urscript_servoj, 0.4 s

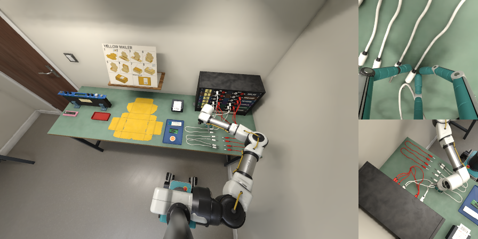R joints 88 33 -103 96 77 -87 62, 623 -189 839, 3 -24 -97, 100 7 2, 13, tips 0 -22 199, 7 5 200, -7 5 200. Torso joints 351. Base. Camera 77 4 1860, 50 8 -86, 16 -99 0
servoj([1.5343, 0.5707, -1.7939, 1.6703, 1.3376, -1.5257, 1.0745])
rq_move(235)
set_thumb([0.000, -0.022, 0.199])
set_index([0.007, 0.005, 0.200])
set_middle([-0.007, 0.005, 0.200])
set_torso([0.351])
set_base([0.000, 0.000, 0.0000])

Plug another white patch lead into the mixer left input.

servoj([1.5189, 0.5663, -1.7978, 1.6617, 1.3240, -1.5136, 1.0750])
rq_move(233)
set_index([0.011, 0.005, 0.200])
